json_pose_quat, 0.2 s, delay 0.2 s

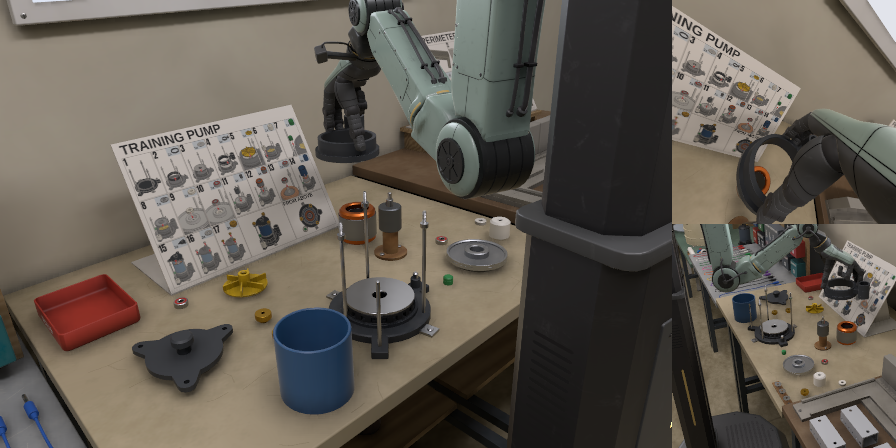R 512 -71 242, -1 -3 -100, 98 -20 0, 109, tips 20 -7 149, 31 120 150, 8 121 150, -13 51 67. Base. Camera -369 508 516, 78 -48 -40, -54 -84 -6
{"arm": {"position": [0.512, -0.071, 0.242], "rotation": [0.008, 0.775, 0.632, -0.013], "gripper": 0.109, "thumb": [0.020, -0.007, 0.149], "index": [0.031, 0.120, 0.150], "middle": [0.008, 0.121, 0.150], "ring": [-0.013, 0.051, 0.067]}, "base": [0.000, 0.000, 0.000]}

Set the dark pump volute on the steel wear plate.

{"arm": {"position": [0.502, -0.033, 0.274], "rotation": [0.007, 0.835, 0.550, -0.014], "gripper": 0.094, "thumb": [0.020, 0.037, 0.151], "index": [0.030, 0.097, 0.153], "middle": [0.008, 0.100, 0.150], "ring": [-0.013, 0.051, 0.068]}}
